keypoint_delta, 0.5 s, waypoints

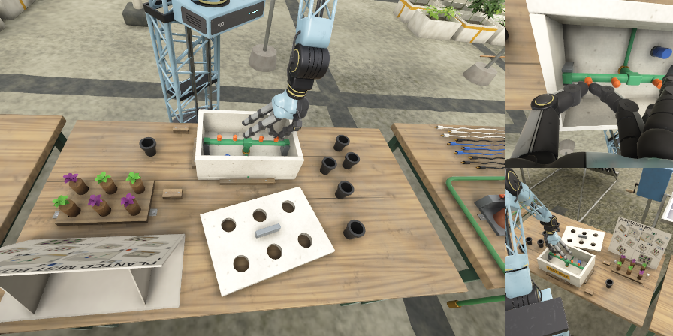R 168 591 592, -7 100 2, -99 -7 -8, 0, tips 0 -13 175, 30 122 160, 0 10 178, -30 121 161. Camera 716, 10 81 58, 99 -12 0

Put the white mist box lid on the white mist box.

R500470500529502501470498497t500485501i500503497m500516501r500505496
